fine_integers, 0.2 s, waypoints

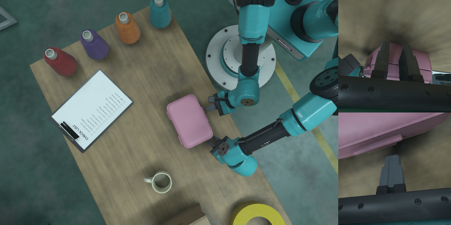R 627 66 40, 55 -32 -77, -51 -86 -1, 0. L 729 175 39, -4 -53 -85, 100 -5 -1, 20. Camera 869 33 1128, -10 -8 -99, -68 74 1
62717,6616,3992,27056,-7428,9691,0,72917,17541,3915,19635,18642,-5727,1955

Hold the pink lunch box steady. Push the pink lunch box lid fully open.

63552,6227,3540,27059,-7417,9692,0,72848,16818,3764,19623,18653,-5726,1955
